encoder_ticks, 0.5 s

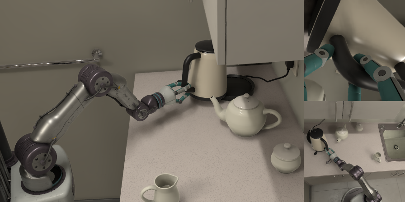R joints -20 50 101 -61 0, 638 212 100, 94 34 0, 0 -1 100, 17, tips 0 -34 125, 5 3 126, -6 3 124. Torso joints 577. Camera 206 -1058 913, 19 82 -54, 96 -28 -9
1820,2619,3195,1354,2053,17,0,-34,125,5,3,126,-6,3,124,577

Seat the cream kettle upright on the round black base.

1824,2671,3120,1337,2052,2,0,-24,120,-7,-4,118,4,-2,118,578
